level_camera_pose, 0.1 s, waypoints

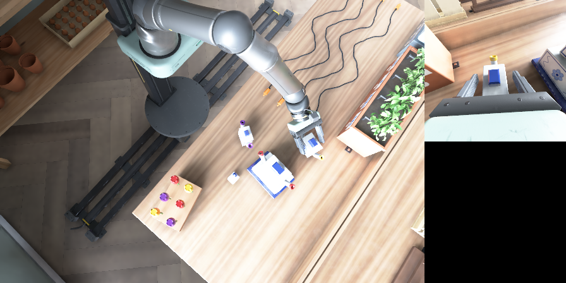R 365 986 262, 41 58 -70, -86 0 -50, 78. Base. Camera 1038, -1 96 27, 100 1 0
R591747315541558430414500450078 B500500500

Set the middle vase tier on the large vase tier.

R592748315541558430414500450078
